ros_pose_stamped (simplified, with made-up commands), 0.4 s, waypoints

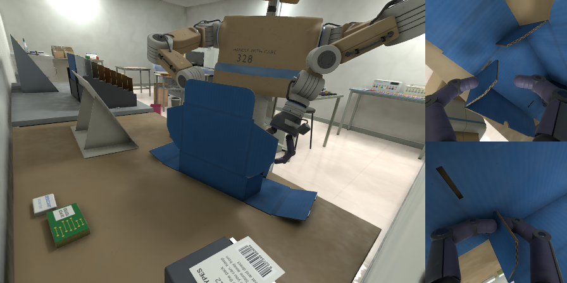R 468 -86 8, 45 22 -87, 46 77 43, 0, tips 0 -7 123, 0 6 133. L 441 132 79, 29 -25 -92, 54 -75 38, 48, tips 0 33 130, 0 -32 130. Base. Camera 1021 177 352, -87 -33 -38, -38 92 8
right_pose: {position: {x: 0.4682, y: -0.0863, z: 0.0077}, orientation: {x: 0.286, y: 0.923, z: 0.176, w: 0.190}}
right_gripper: {position: 0.0000}
right_thumb: {thumb_x: 0.0000, thumb_y: -0.0073, thumb_z: 0.1227}
right_index: {index_x: 0.0000, index_y: 0.0063, index_z: 0.1331}
left_pose: {position: {x: 0.4410, y: 0.1316, z: 0.0789}, orientation: {x: 0.930, y: 0.311, z: 0.100, w: 0.170}}
left_gripper: {position: 0.0479}
left_thumb: {thumb_x: 0.0000, thumb_y: 0.0326, thumb_z: 0.1299}
left_index: {index_x: 0.0000, index_y: -0.0319, index_z: 0.1304}
base: {forward: 0.0000, left: 0.0000, turn_left: 0.000}

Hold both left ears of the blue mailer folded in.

right_pose: {position: {x: 0.4673, y: -0.0875, z: -0.0018}, orientation: {x: 0.286, y: 0.922, z: 0.179, w: 0.190}}
right_thumb: {thumb_x: 0.0000, thumb_y: -0.0022, thumb_z: 0.1227}
right_index: {index_x: 0.0000, index_y: -0.0186, index_z: 0.1131}
left_pose: {position: {x: 0.4352, y: 0.1264, z: 0.0465}, orientation: {x: 0.959, y: 0.083, z: 0.251, w: 0.102}}
left_gripper: {position: 0.0490}
left_thumb: {thumb_x: 0.0000, thumb_y: 0.0327, thumb_z: 0.1300}
left_index: {index_x: 0.0000, index_y: -0.0320, index_z: 0.1303}
base: {forward: 0.0000, left: -0.0002, turn_left: -0.001}
